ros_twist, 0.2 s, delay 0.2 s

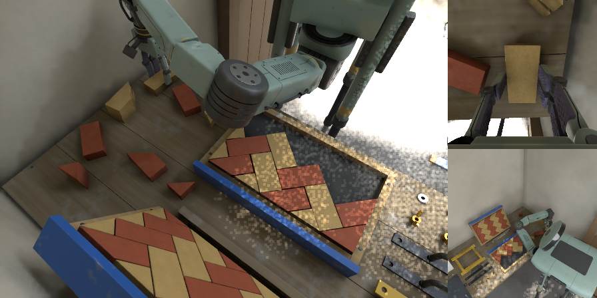R 371 -425 890, -1 0 -100, -25 -97 0, 50. Base. Camera 860 20 1454, -48 -23 -84, -42 91 -1

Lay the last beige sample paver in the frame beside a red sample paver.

twist: {linear: {x: 0.003, y: 0.016, z: 0.084}, angular: {x: 0.00, y: 0.00, z: 0.00}}
gripper: {position: 0.041}
cmd_vel: {linear: {x: 0.000, y: 0.000}, angular: {z: 0.00}}
